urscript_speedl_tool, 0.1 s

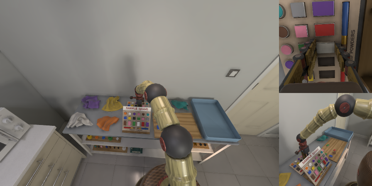R 1 905 694, 0 100 0, -7 0 -100, 41. Base. Camera 1742, 0 69 72, 100 0 0

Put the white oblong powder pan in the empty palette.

speedl(in_tool([0.000, 0.000, 0.000, 0.00, 0.00, 0.00]), a=5)
rq_move(147)
set_base([0.000, 0.000, 0.00])
